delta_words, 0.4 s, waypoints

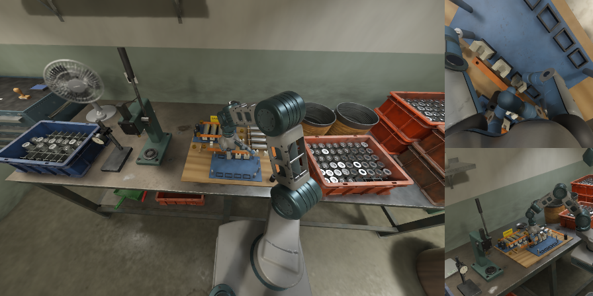R 42 668 509, 8 100 -1, -99 8 8, 84, tips 0 -126 136, 23 0 158, 0 -24 99, -22 0 158. Base. Head 4 50. Camera 1544, 0 77 64, 100 0 0

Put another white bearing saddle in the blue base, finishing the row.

R left 16 up 28 away 12 tipaway 1 cw 13 tipleft 1 close 1t500500500i501500500m500500501r500500500 B500500500
